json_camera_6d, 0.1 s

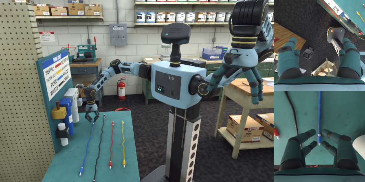R -335 218 1318, 1 94 34, -100 4 -9, 13, tips 19 -16 130, 19 14 129, -19 14 129, -19 -14 129. L 296 2 534, 0 93 36, -65 -27 71, 112, tips 19 66 131, 19 -66 131, -19 -66 131, -19 66 131. Base. Camera 724, 0 -93 -36
{"right": {"position": [-0.335, 0.218, 1.318], "rotation": [0.095, 0.337, -0.937, -0.995, 0.038, -0.087], "gripper": 0.013, "thumb": [0.019, -0.016, 0.130], "index": [0.019, 0.014, 0.129], "middle": [-0.019, 0.014, 0.129], "ring": [-0.019, -0.014, 0.129]}, "left": {"position": [0.296, 0.002, 0.534], "rotation": [-0.759, 0.237, -0.606, -0.651, -0.270, 0.710], "gripper": 0.112, "thumb": [0.019, 0.066, 0.131], "index": [0.019, -0.066, 0.131], "middle": [-0.019, -0.066, 0.131], "ring": [-0.019, 0.066, 0.131]}, "base": [0.000, 0.000, 0.000]}

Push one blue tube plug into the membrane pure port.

{"right": {"position": [-0.335, 0.245, 1.328], "rotation": [0.098, 0.317, -0.943, -0.995, 0.035, -0.092], "gripper": 0.019, "thumb": [0.019, -0.019, 0.131], "index": [0.019, 0.019, 0.131], "middle": [-0.019, 0.019, 0.131], "ring": [-0.019, -0.019, 0.131]}, "left": {"position": [0.295, 0.002, 0.534], "rotation": [-0.759, 0.237, -0.606, -0.651, -0.270, 0.710], "gripper": 0.112, "thumb": [0.019, 0.066, 0.131], "index": [0.019, -0.066, 0.131], "middle": [-0.019, -0.066, 0.131], "ring": [-0.019, 0.066, 0.131]}, "base": [0.000, 0.000, 0.000]}
